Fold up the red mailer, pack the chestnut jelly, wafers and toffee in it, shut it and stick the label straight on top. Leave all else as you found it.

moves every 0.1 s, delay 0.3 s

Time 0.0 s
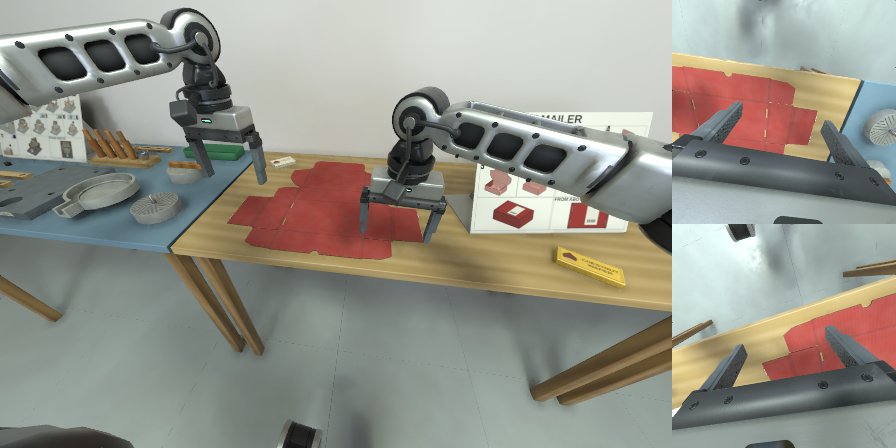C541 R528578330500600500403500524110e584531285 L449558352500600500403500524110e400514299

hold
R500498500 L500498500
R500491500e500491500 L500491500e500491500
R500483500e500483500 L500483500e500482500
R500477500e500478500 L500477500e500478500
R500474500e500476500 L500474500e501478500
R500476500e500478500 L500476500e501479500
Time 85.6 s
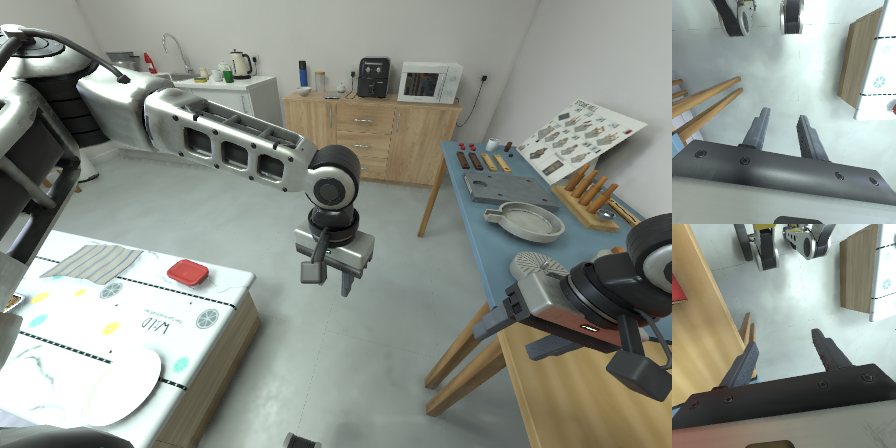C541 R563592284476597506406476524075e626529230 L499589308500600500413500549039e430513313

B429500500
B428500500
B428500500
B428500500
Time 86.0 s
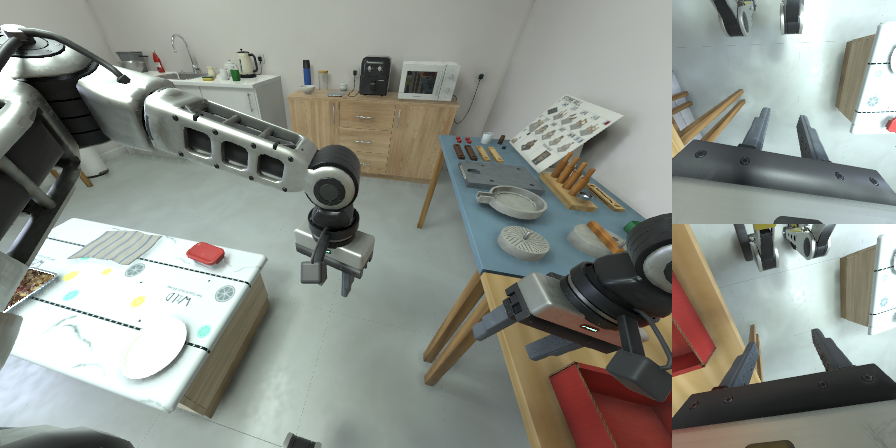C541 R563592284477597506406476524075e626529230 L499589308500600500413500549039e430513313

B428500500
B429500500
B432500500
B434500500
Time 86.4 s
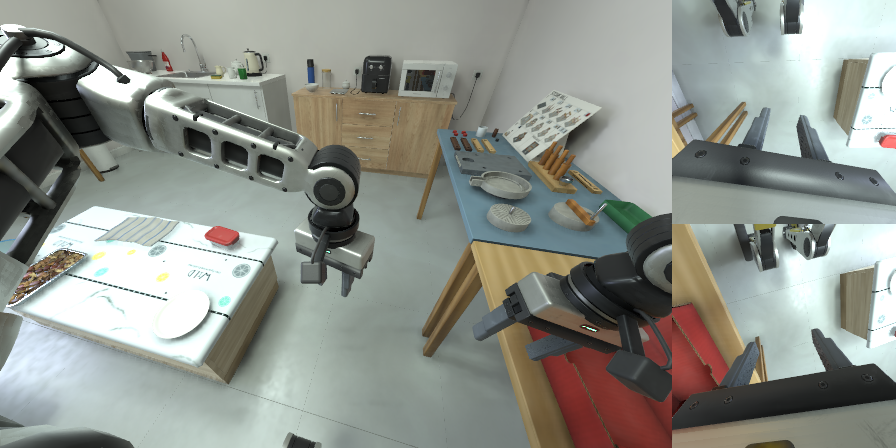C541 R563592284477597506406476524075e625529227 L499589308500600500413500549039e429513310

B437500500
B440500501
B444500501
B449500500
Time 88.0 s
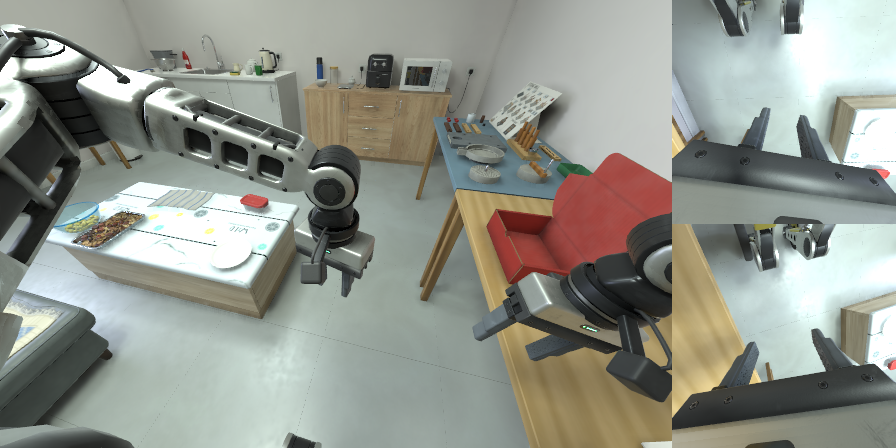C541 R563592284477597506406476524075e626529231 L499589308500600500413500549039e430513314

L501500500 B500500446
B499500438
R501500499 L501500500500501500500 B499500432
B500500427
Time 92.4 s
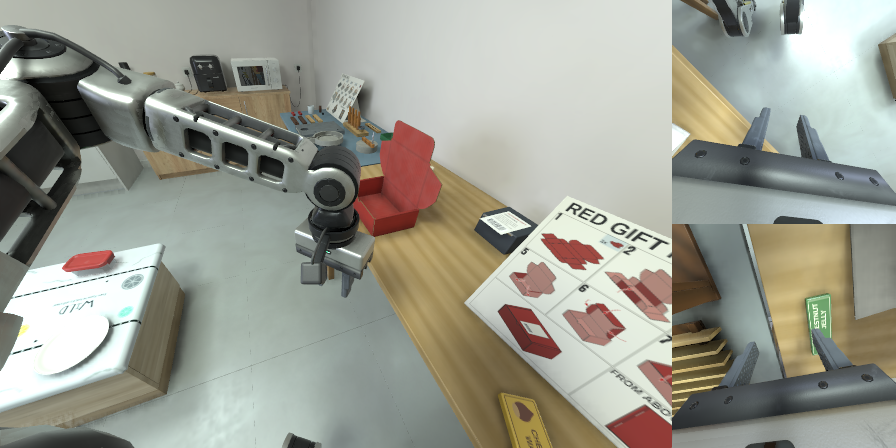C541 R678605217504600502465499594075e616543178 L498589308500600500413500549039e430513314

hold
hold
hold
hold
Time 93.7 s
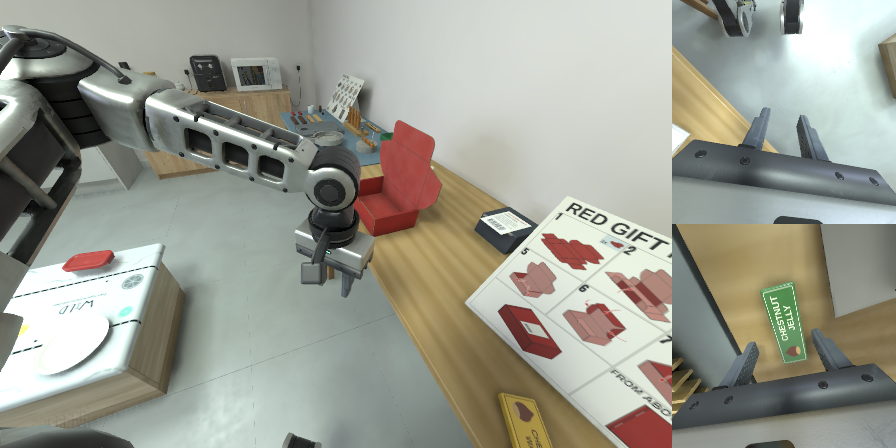C541 R675619232506600502466501594075e621541185 L499589308500600500413500549039e430513314

hold
hold
R500500500501500500460
R500500500501500500460
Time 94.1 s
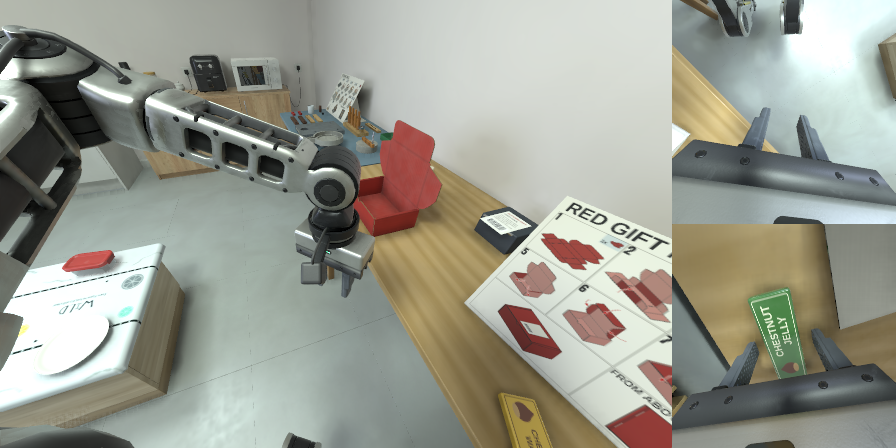C541 R675626233506600502466501594075e622540189 L499589308500600500413500549039e430513314

R500500500500500500460
R500499500500500500490
R500499500500500500490
R500500500500500500490
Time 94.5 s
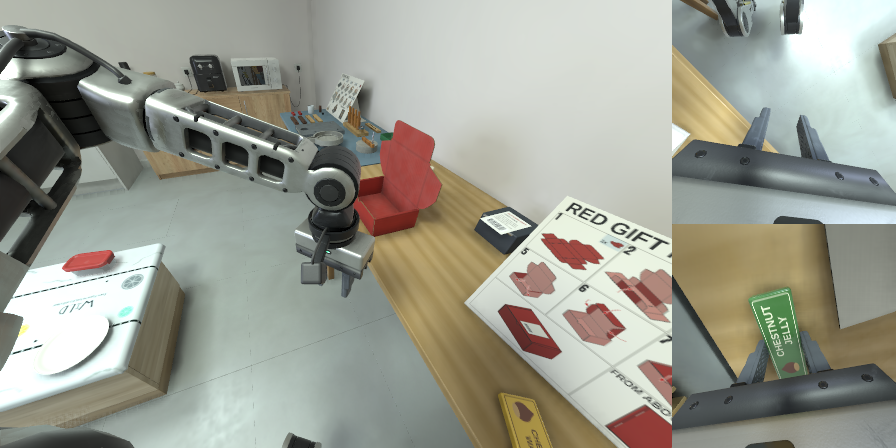C541 R675626233506600503466500594045e622541189 L499589308500600500413500549039e430513314

hold
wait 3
R502489496
R505478490
R511470477
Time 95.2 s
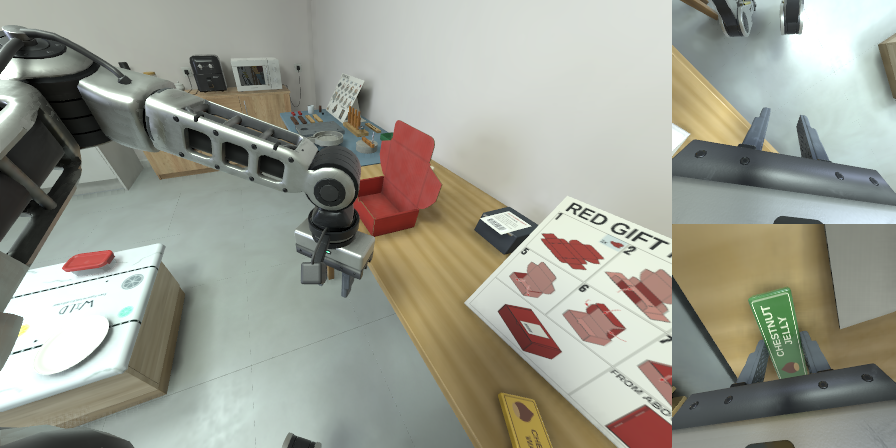C541 R675626233506600503466500594045e622541189 L499589308500600500413500549039e430513314

R515465465
R503463460500499500500
R485464461499498500500
R469468466499498500500
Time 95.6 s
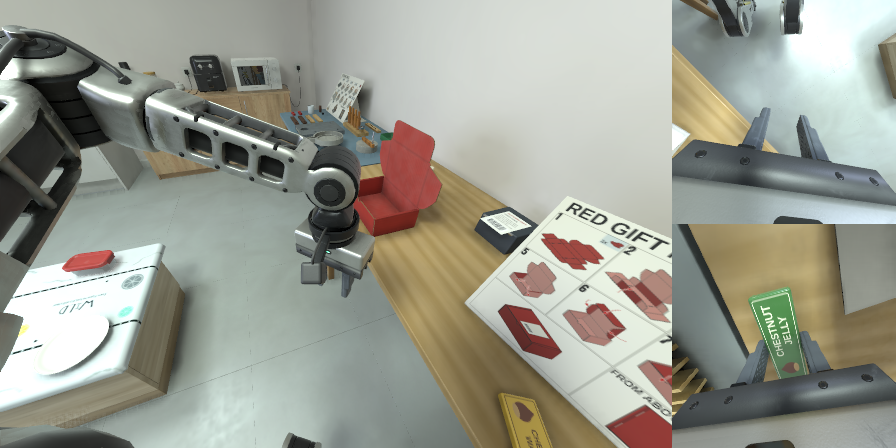C541 R678616226506600503466500594045e620541184 L499589308500600500413500549039e430513314

R458471472500498500500
R452473477500498500500e462502462
R450474481500497501500
R448475488500496501500
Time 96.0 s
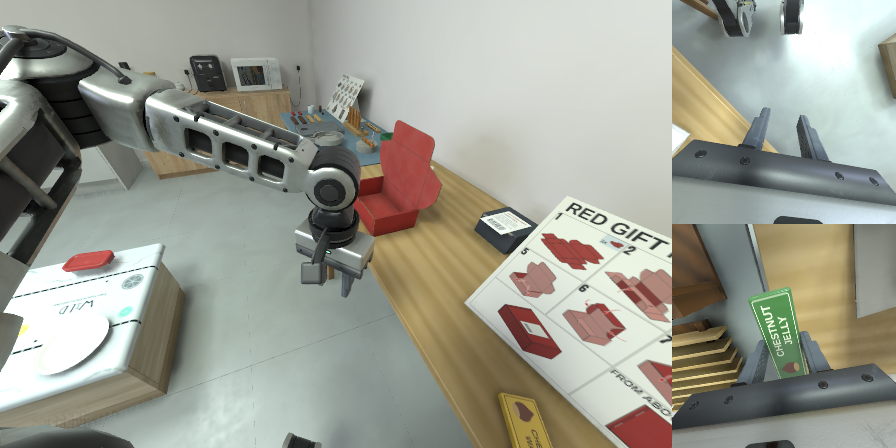C541 R670601210507600503464500593045e610541169 L499589308500600500413500549039e430513314

R445476494500495501500
R445477503500494501500e471498483
R447481513500492501500e479499489
R455488530500489501500e497499498
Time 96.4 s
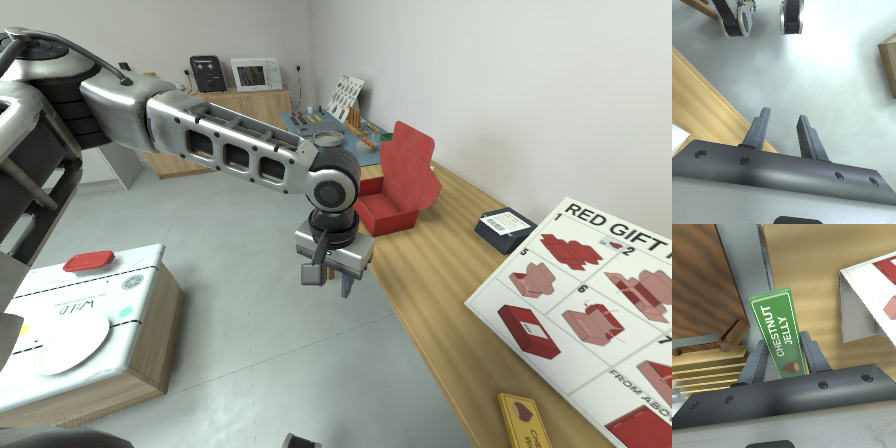C541 R646588203508600503459500591045e589541152 L499590308500600500413500549039e430513314

R463494545500487502500e519498510
R470498554500486502500e534497518
R473500556500486501500e541496525
R474501556501486501500e544497533
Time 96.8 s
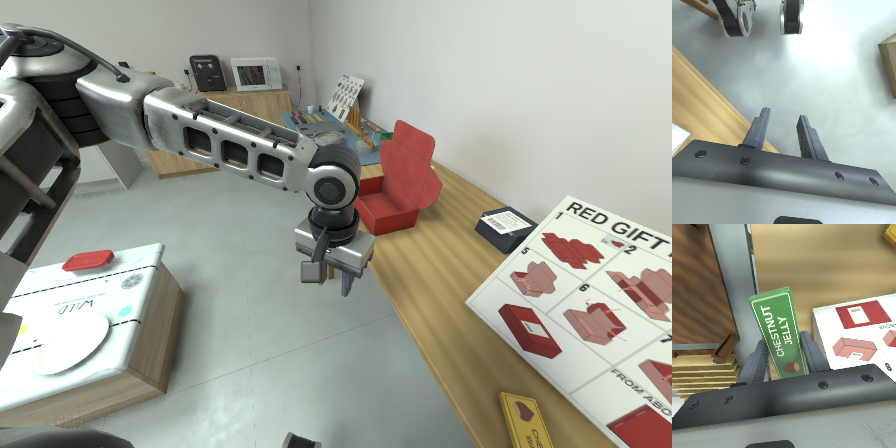C541 R628582211507600503448501585045e585540149 L499589308500600500413500549039e430513314

R475500556501486500500
R474500555500487500500
R472501554500487501500
R468503550501488501500
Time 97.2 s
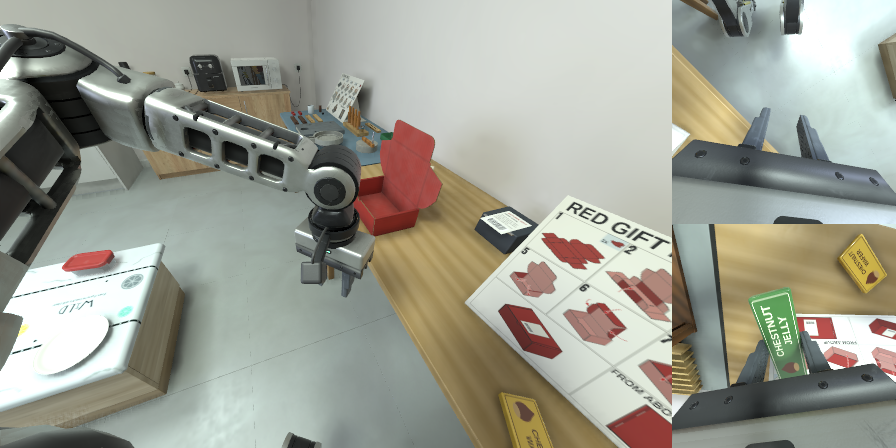C541 R617581235505600504431500572045e601538160 L499589308500600500413500549039e430513314

R463504546501489500500
R458505542501490500500
R455506539500491500500
R452508535500492500500e510498568
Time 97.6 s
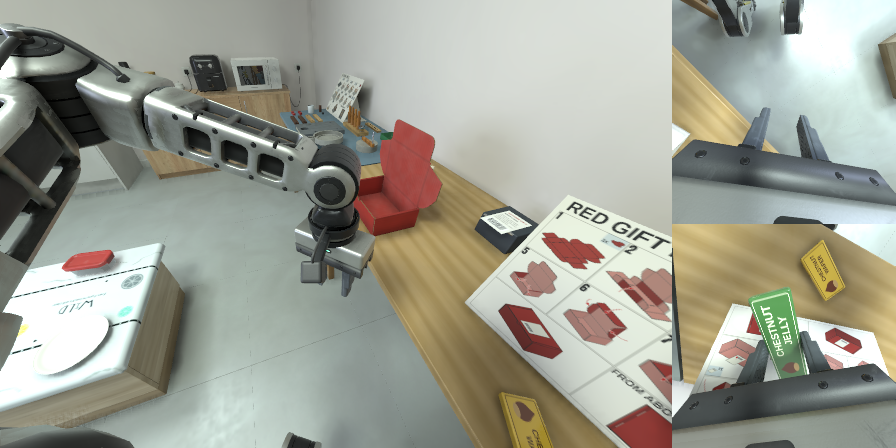C541 R604582258504600505419500558045e619535183 L498589308500600500413500549039e430513313

R449508531501493501500e503497568 Le500498500
R447508528501493501500e496497568
R450508526500493500500
R460506522500494500500
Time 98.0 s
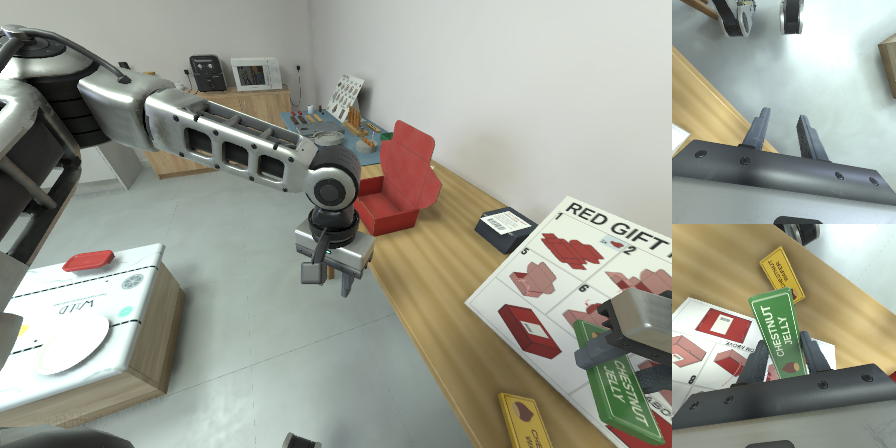C541 R584586274504600505412501547045e627534212 L499590308500600500413500549039e430513313

R473504516501496501500
R487502508501498501500
hold
hold
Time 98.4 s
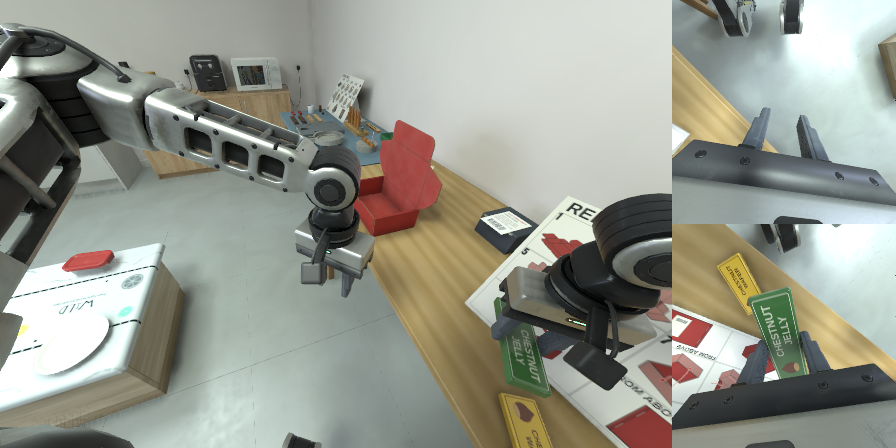C541 R565589285503600506408501539045e624534240 L499589308500600500413500549039e430513313

hold
hold
hold
hold
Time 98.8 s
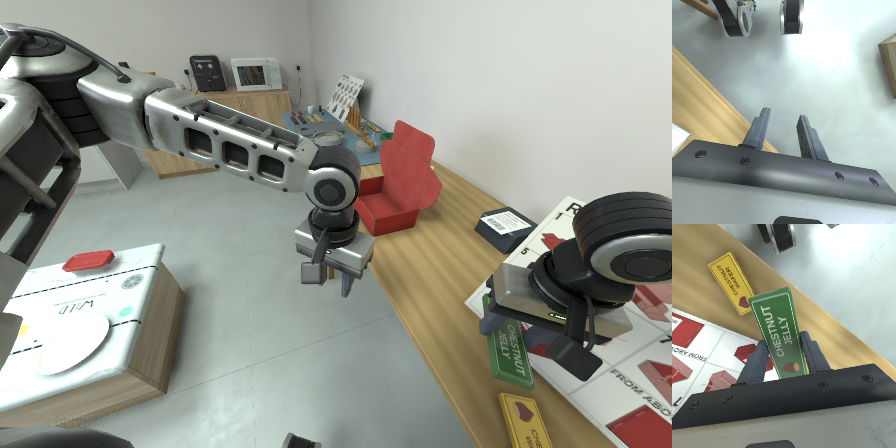C541 R563589286503600507407500538045e622534244 L499589308500600500413500549039e430513313

R501499500
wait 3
B500500503
B500500512
B500500524
L499500500 B500500536
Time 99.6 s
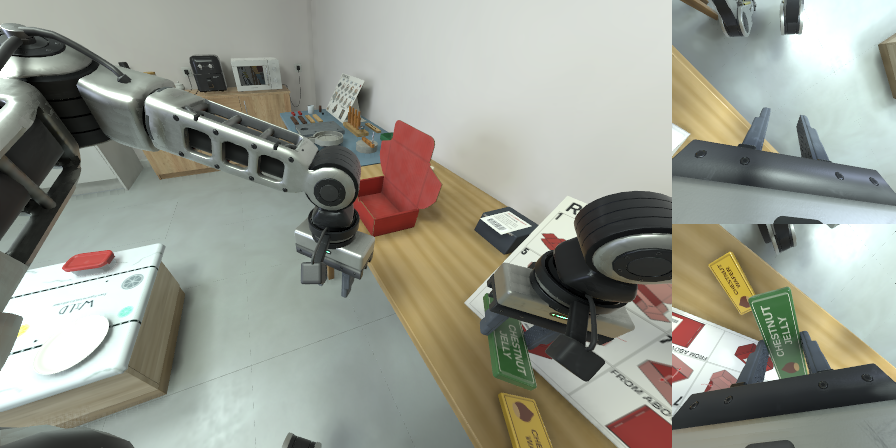C541 R563589286503600507407500538045e622534244 L499589308500600500413500549039e430513314

R499500500 B500500546
B500500556
R499499501 B500500564
L499500500 B500500570
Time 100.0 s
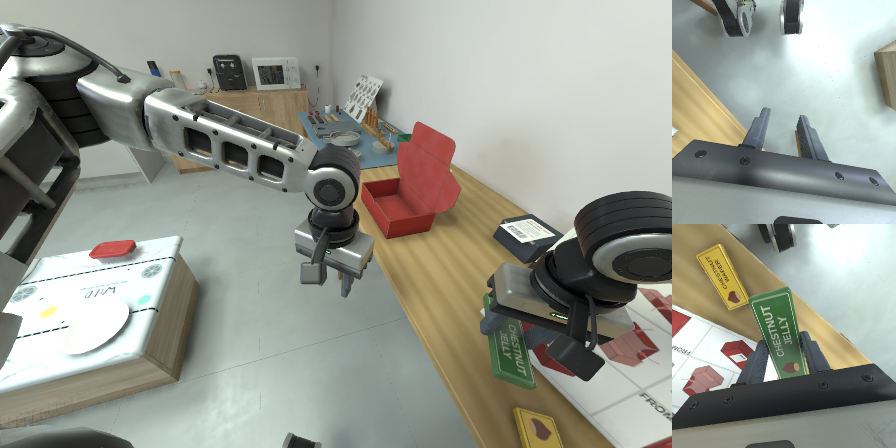C541 R563589286503600507407500538045e623534242 L498589308500600500413500549039e432513315

B500500574
B500500576
B500500576
B500500573
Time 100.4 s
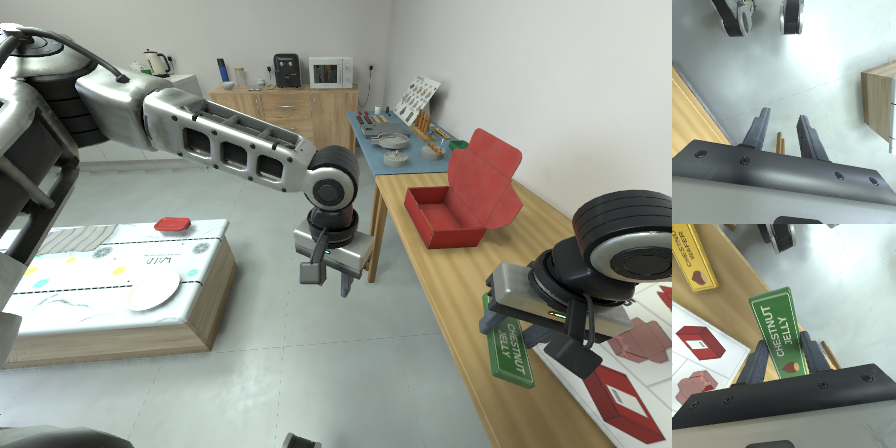C541 R563589287503600506407500538045e622534244 L498589308500600500413500549039e430513313

B500500569
B500500562
B500500554
B500500544
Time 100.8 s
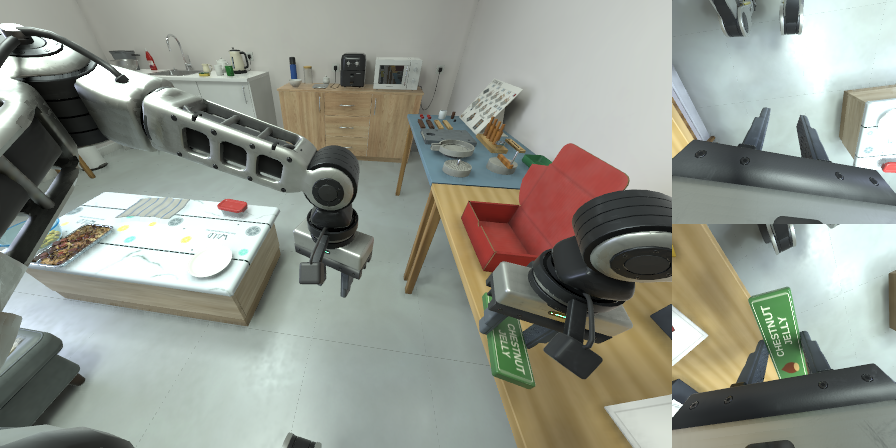C541 R563589287503600506407500538045e623534241 L498589308500600500413500549039e432513315

L501500500 B500500533
R501500499 B500500521
B500500510
L501500500 B503500502
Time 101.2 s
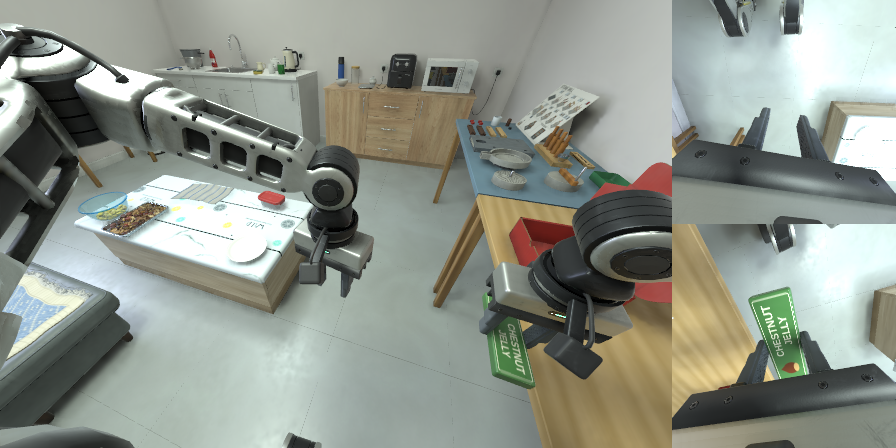C541 R563589286503600506407500538045e622534244 L498589308500600500413500549039e430513313

B509500499
B516500499
B523500500
B530500501
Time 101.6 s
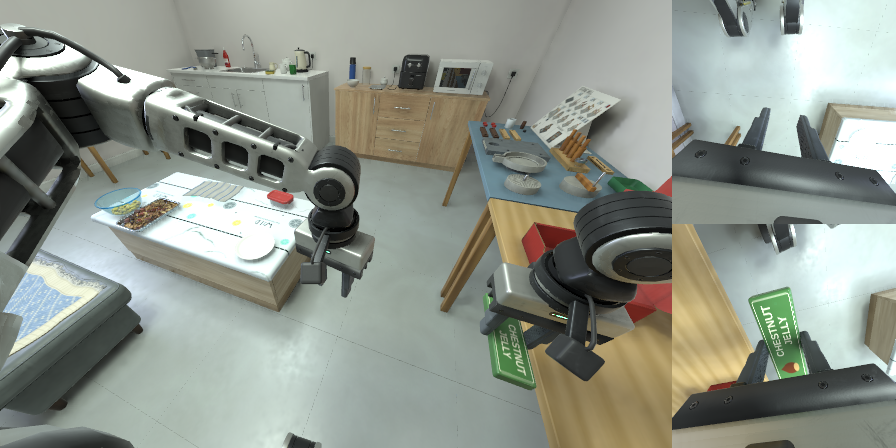C540 R563589286503600507407500538045e622534244 L499589308500600500413500549039e430513313

B537500501
B543500500
B548500500
R500500500 B552500500
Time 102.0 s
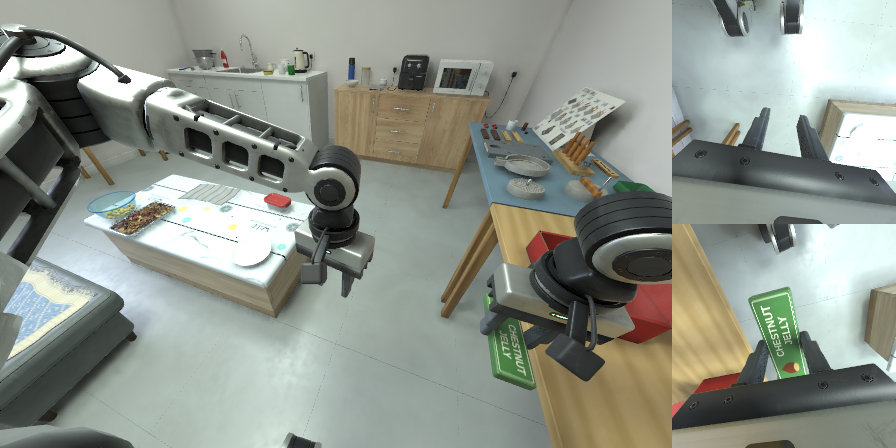C541 R563589286503600507407500538045e622534242 L499589308500600500413500549039e430513312

B557500500
B561500500
B565500500
B567500500
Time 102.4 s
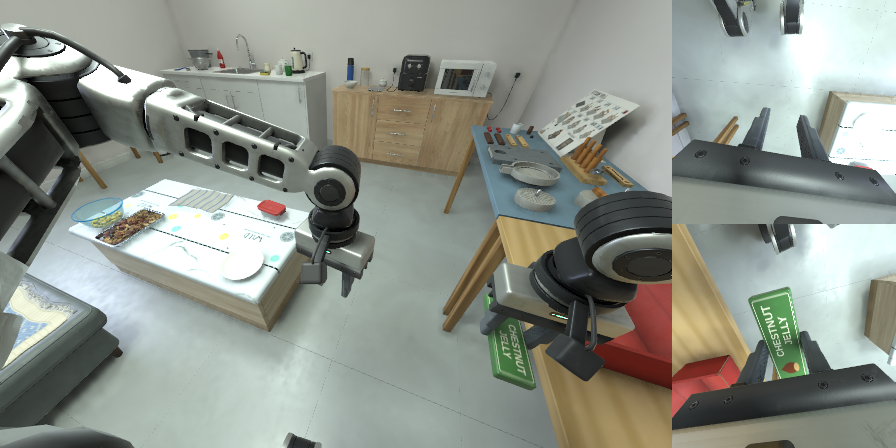C541 R563589286503600507407500538045e622534244 L499589308500600500413500549039e430513314

B569500500
B571500500
B572500500
B572500500
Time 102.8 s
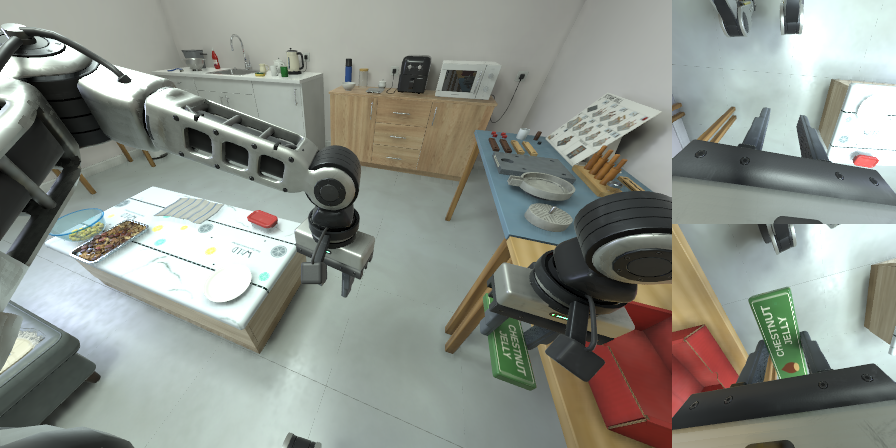C541 R563589286503600507407500538045e622534240 L499589308500600500413500549039e429513310

B571500500
B570500500
B568500500
B565500500
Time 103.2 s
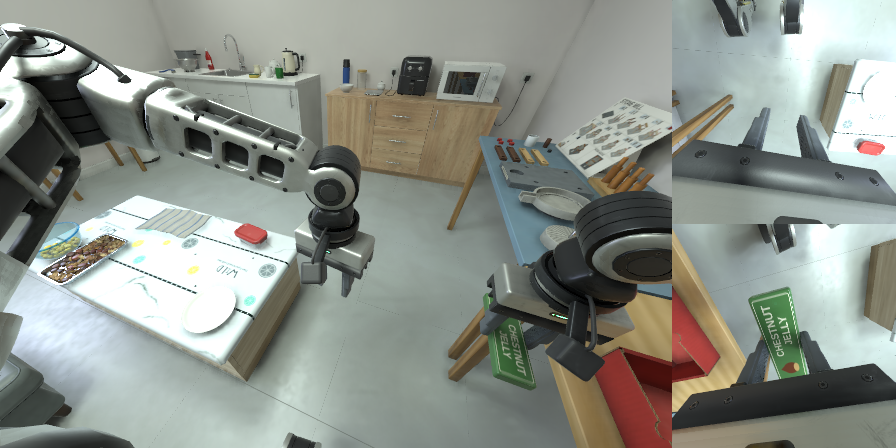C541 R563589286503600507407500538045e621534240 L499589308500600500413500549039e429513310

B561500500
B558500500
B554500500
B548500500
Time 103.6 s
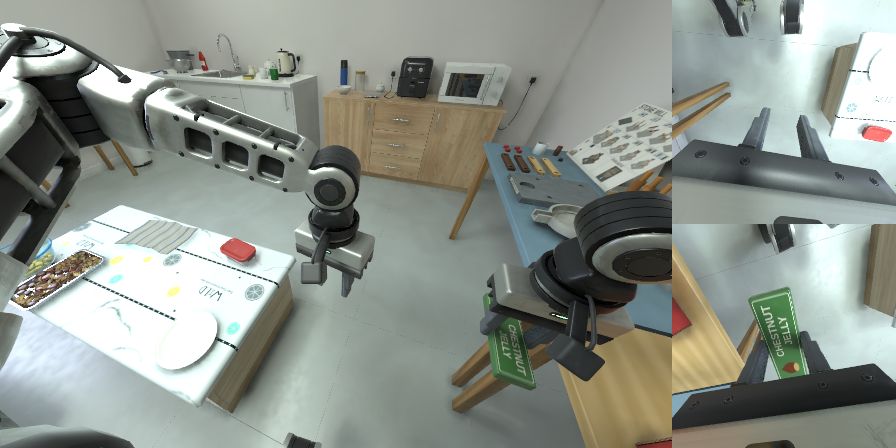C541 R563589286503600506407500538045e622534241 L499589308500600500413500549039e429513310

B542500500
B537500500
B531500500
B524500500
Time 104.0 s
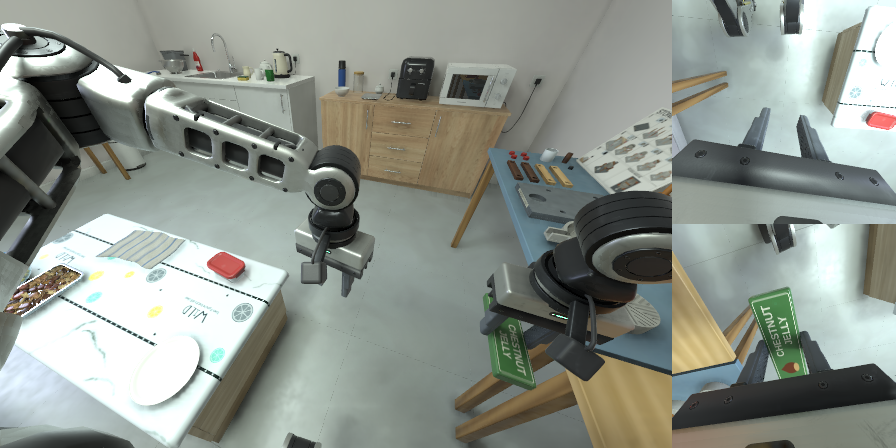C541 R563589286503600506407500538045e622534242 L498589308500600499413500549039e429513311

B517500500
B511500500
B504500499
B500500495
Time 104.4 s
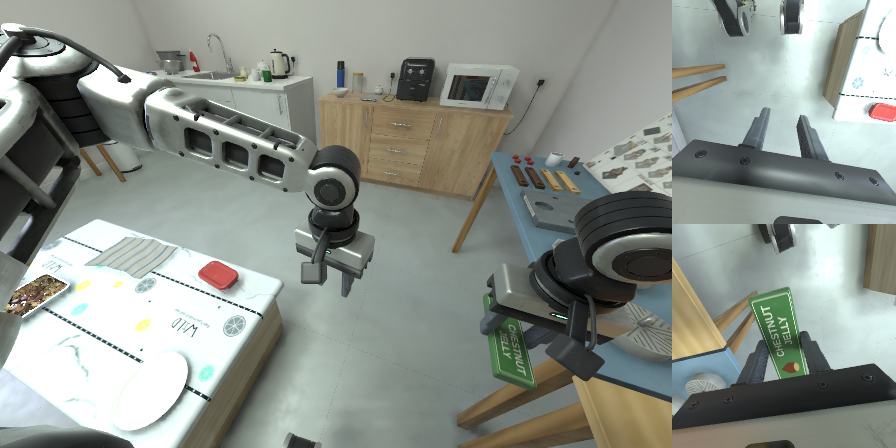C541 R563589286503600506407500538045e622534244 L499589308500600499413500549039e430513313

B500500487
B500500477
B500500468
B500500460
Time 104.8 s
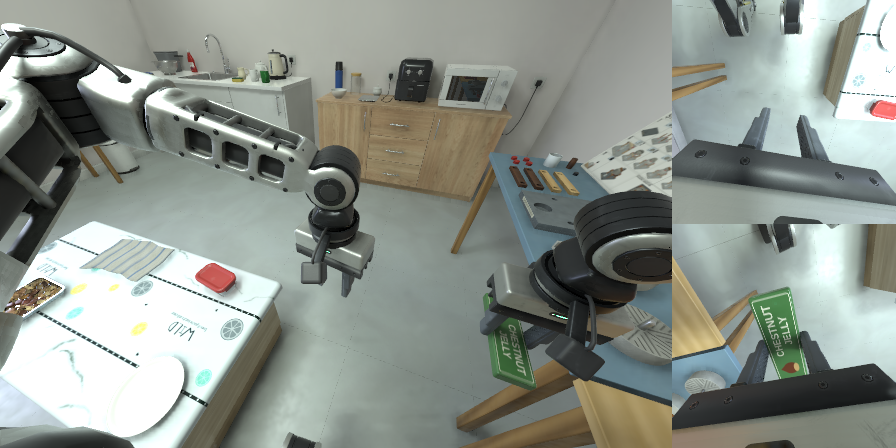C541 R563589286503600507407500538045e622534245 L499589308500600500413500549039e430513313

B501500452
R501500500 L501500500 B501500445
B500500439
B500500433
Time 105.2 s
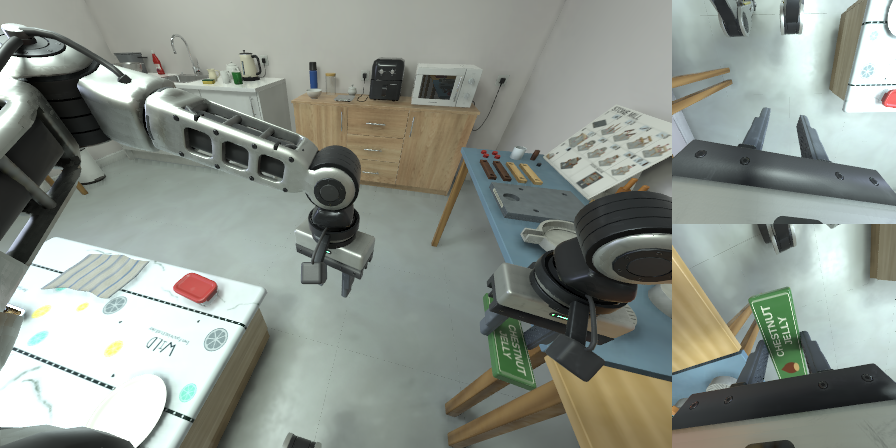C541 R563589286503600507407500538045e623534244 L499589308500600500413500549039e430513314

B500500428
B500500425
R500500499 B500500422
B500500420
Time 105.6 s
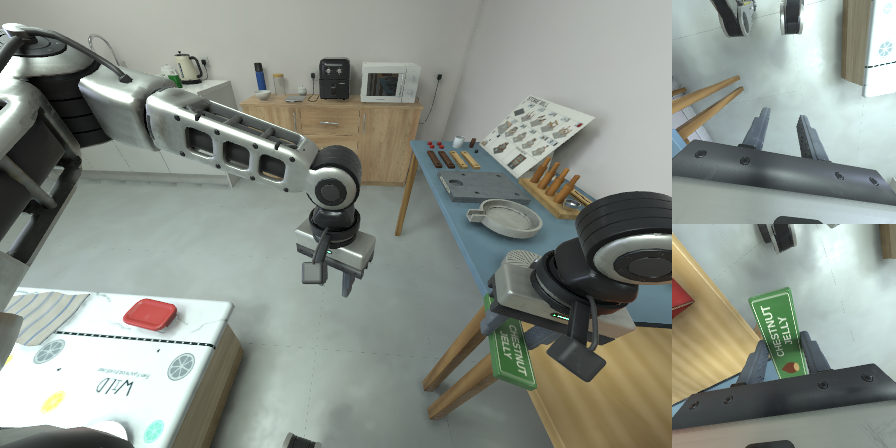C541 R563589286503600507407500538045e622534247 L499589308500600500413500549039e428513312

B500500419
B500500419
B500500420
B500500423
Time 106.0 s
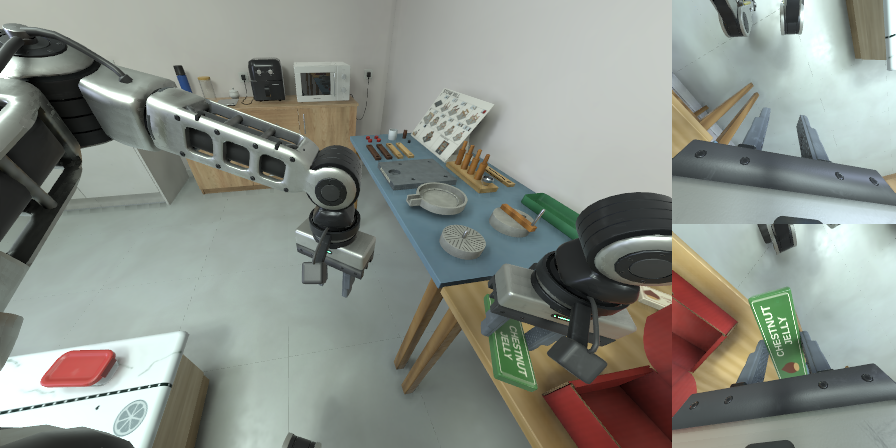C541 R563589286503600507407500538045e622534248 L499589308500600500413500549039e427513311

B500500426
B500500430
B500500435
B500500442
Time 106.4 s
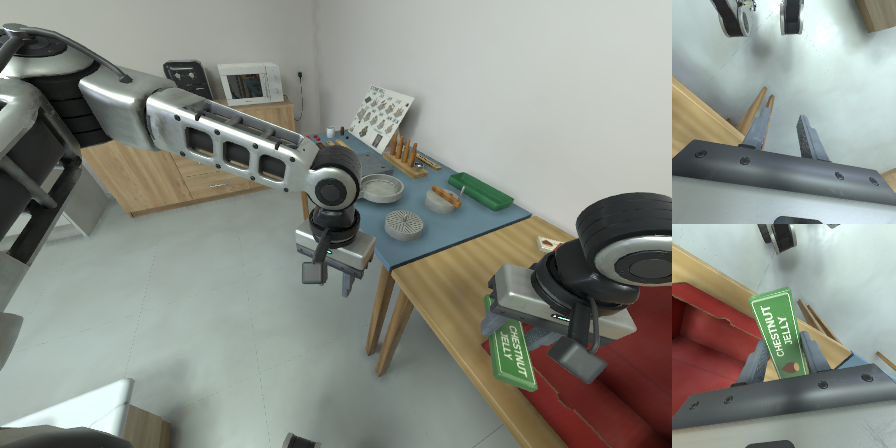C541 R563589286503600507407500538045e623534244 L499589308500600500413500549039e430513314

B500500448
B500500456
R500499501 B500500464
B500500472
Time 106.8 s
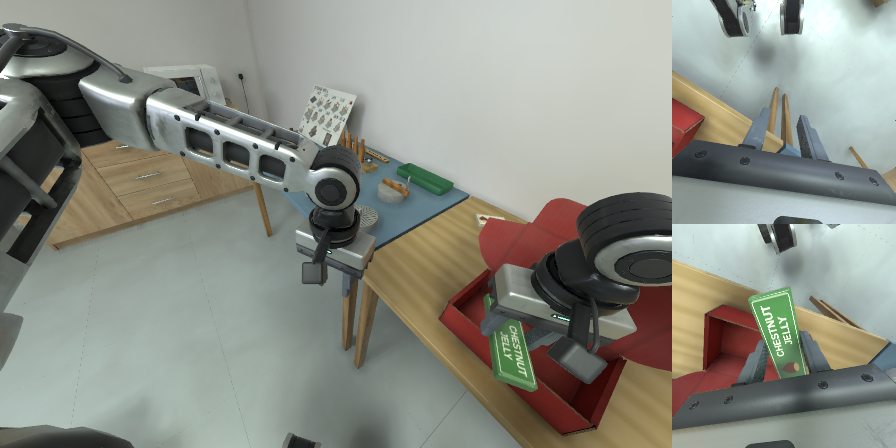C541 R563589286503600507407500538045e623534244 L499589308500600500413500549039e430513314

B500500480
R499500500 L499500500 B500500490
hold
hold
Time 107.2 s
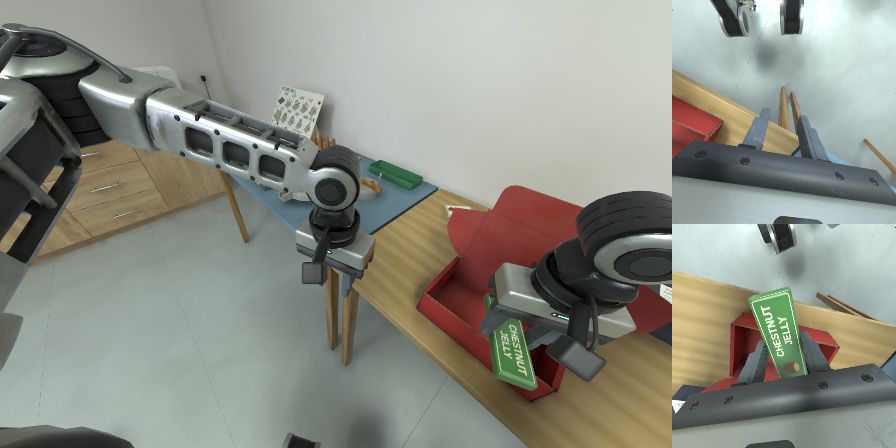C541 R563589286503600507407500538045e622534245 L499589308500600500413500549039e429513313

hold
hold
R491500510500504500500
R484501523500509500500
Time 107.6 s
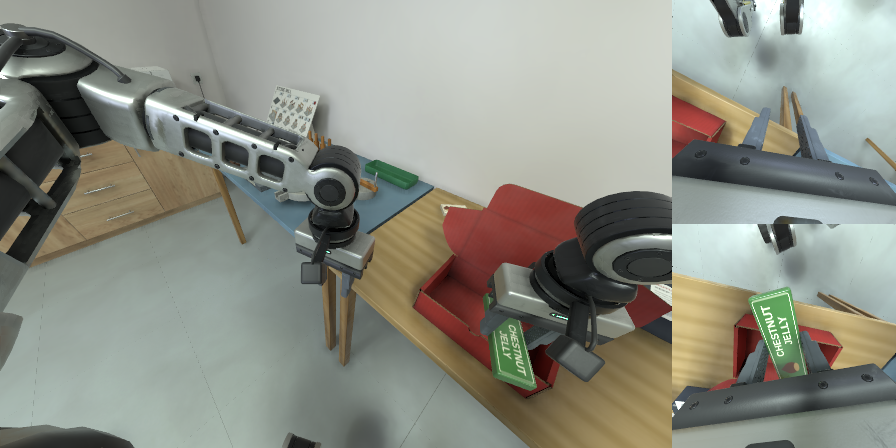C541 R563589286503600507407500538045e623534244 L499589308500600500413500549039e430513313

R493509539500516500500
R508517550500521500500
R523523551500521500500
R531525547501519500500
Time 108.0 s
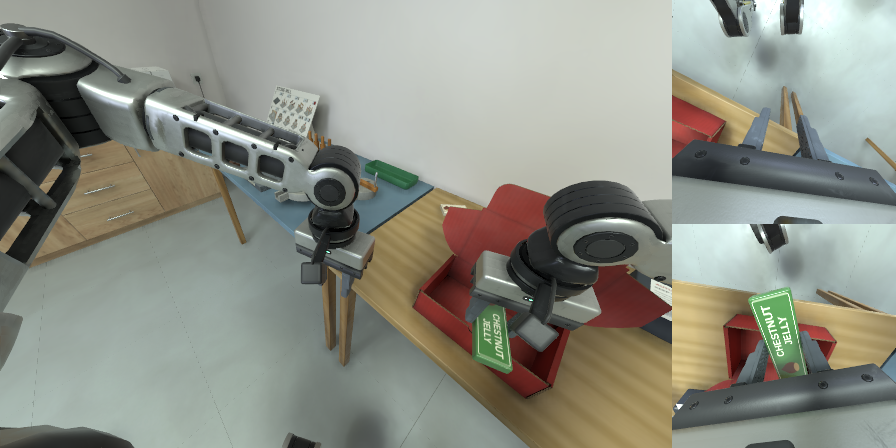C541 R559590293503600506411500546045e620535250 L499589308500600500413500549039e430513313

R528520535502515500500e497505504
R519512523501510500500
R510505512
hold
